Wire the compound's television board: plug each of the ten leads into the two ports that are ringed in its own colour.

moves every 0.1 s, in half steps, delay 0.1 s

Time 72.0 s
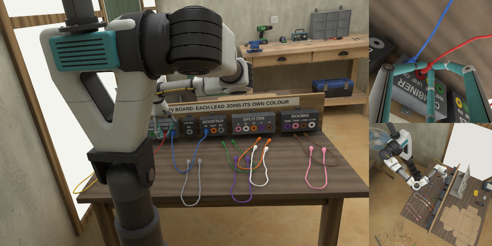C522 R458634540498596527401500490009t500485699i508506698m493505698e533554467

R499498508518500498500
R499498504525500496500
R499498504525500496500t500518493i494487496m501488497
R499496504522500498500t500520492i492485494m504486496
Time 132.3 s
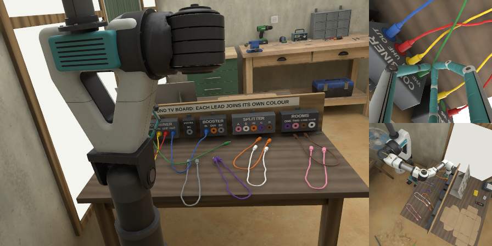C522 R442635543502599510407506464006t500494697i509508699m502509697e505534480

R494500493e530488500
R495500490
hold
hold
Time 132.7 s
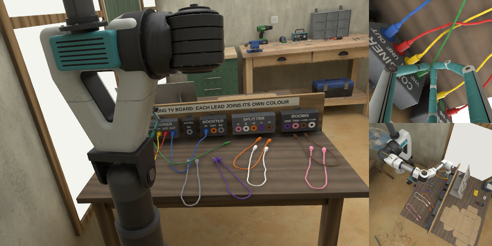C522 R441635542502599513407507464004t500492698i509507699m501507697e508532480

hold
hold
hold
Rt500512496i485490493m509489495
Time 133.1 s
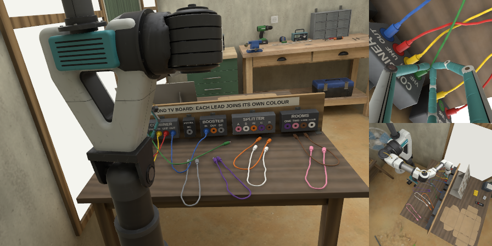C522 R441635542502599513407507464004t500492698i508506699m500507697e509532480

R497498497t500503499i494495497m499495499
Rt500493501i505501500m487501502
R498498495t500490501i509503501m484504502
Rt500490501i510504501m484504502
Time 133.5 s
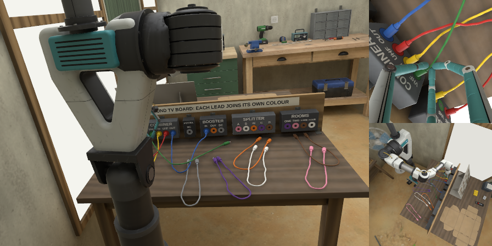C522 R441635542502599513407507464014t500485699i510508698m490507699e509532480

R500496494i510503502m492503501
R502484488502502501500t500499500m498500500
R504470482502504501500t500503500i499499500m503499500
R515462476506514500500t500505500i495497500m505498500
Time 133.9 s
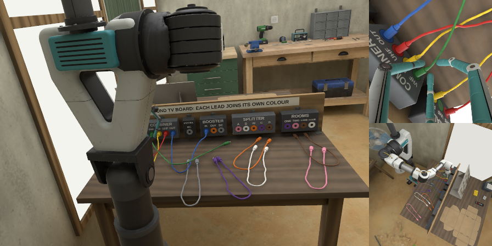C522 R442633541502599514407507465028t500481700i519510700m483509699e511531480

R528462472510526502500t500505500i494497499
R545470470512538502500t500501500i498499500m501499500
R558478470516546504500t500506499i493496498m507496498
R569486474516548502500t500501500i498499500m501499500
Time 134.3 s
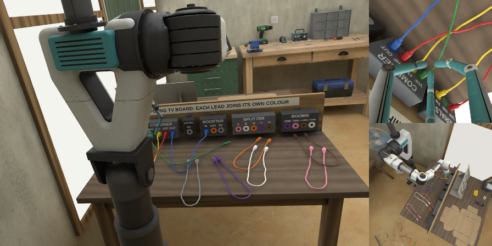C522 R448628537503598519402507481017t500485699i513507699m488507699e521528479

R572494478518550503500t500505498i493497498m506496498e569498481
R573496480518550503500t500498501i502501501m497502501e566506478
R573498480518550504500t500498501e564506477
R576500479516550504500
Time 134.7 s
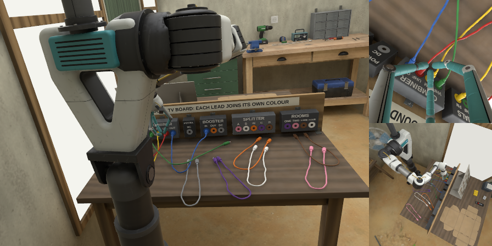C522 R458627535507596527400506505011t500487699i510506699m490506699e529528477

R576500479516552502500t500499500
R575500481518552503500
R575498483518552503500
R575500483518550503500
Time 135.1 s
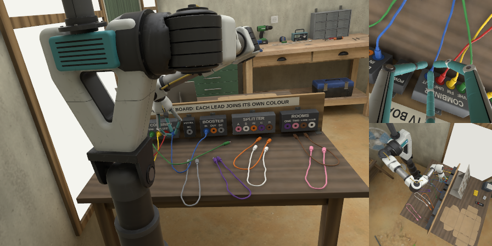C522 R471628532514594532405503532016t500485700i512507700m487507699e538530473

R575500483518550503500
R575500483518550503500
R573498482518550503500e543518469
R575498483518550503500e541516470
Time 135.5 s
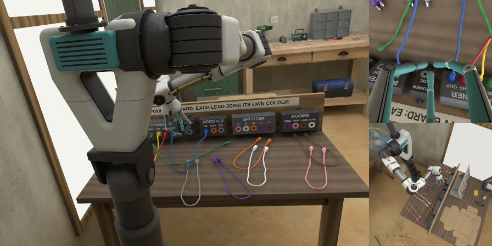C522 R483628530521591536417497556016t500485700i512507700m487507699e546534468

R575498483518550503500e539516470
R575500483518552503500e537520469
R575500483518552503500e535520468
R575500483518552503500
